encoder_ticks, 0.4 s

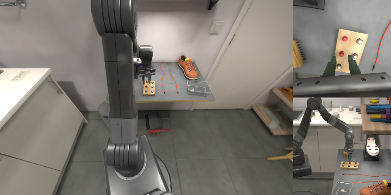R joints 23 36 86 0 58 -16, 484 -254 69, 0 0 -100, -14 -99 0, 31. Torso joints 409. Camera -96 -29 608, 61 -24 -75, -36 -93 0
2314,2457,3031,2050,2704,1872,31,409

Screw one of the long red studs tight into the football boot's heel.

2314,2472,3038,2050,2682,1838,31,409
